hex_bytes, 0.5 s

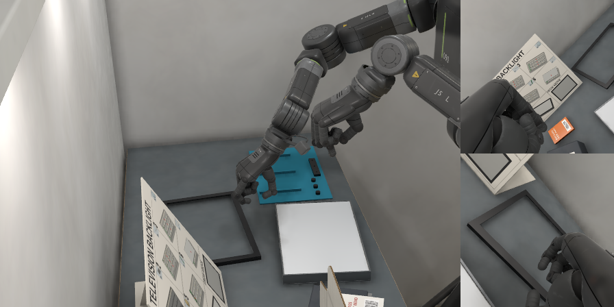R 15 956 1590, 1 100 4, -93 3 -38, 17, tips 17 24 106, 17 68 108, 6 43 74, -10 41 66, -22 39 60. L 159 665 1277, 0 100 0, 99 0 -11, 0, tips 21 -44 80, 18 -48 125, 6 -43 74, -10 -40 66, -22 -39 60. Base. Camera 1827, -2 46 89, 100 5 0

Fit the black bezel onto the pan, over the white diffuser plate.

72291B9D68228569B5DCB7FC8258027FA7F38018007FF8098007F980380A801800800800800800800800FFF800800800800800800800800800800800800800800800800800800
